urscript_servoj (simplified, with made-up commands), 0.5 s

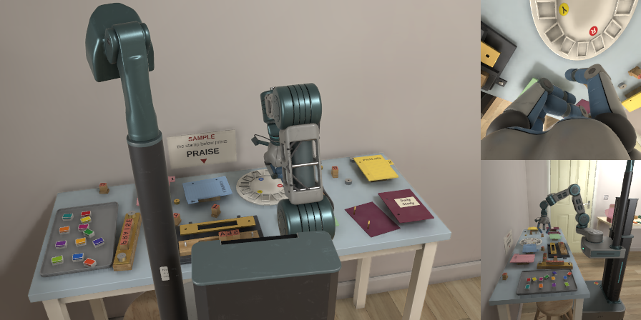R joints 56 -60 13 111 13 54 82, 512 -160 96, 3 -13 -99, 2 -99 13, 0, tips 0 23 128, 24 0 158, 0 -17 94, -25 0 158. Torso joints 503. Base. Camera -686 68 920, 85 -6 -52, -10 -99 -4
servoj([0.9737, -1.0550, 0.2262, 1.9312, 0.2301, 0.9494, 1.4360])
rq_move(255)
set_thumb([0.000, 0.023, 0.128])
set_index([0.024, 0.000, 0.158])
set_middle([0.000, -0.017, 0.094])
set_ring([-0.025, 0.000, 0.158])
set_torso([0.503])
set_base([0.000, 0.000, 0.0000])

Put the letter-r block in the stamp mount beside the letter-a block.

servoj([0.8802, -0.7352, 0.5460, 1.4797, 0.3952, 0.9894, 1.0751])
rq_move(254)
set_thumb([0.000, 0.026, 0.125])
set_middle([0.000, -0.019, 0.094])
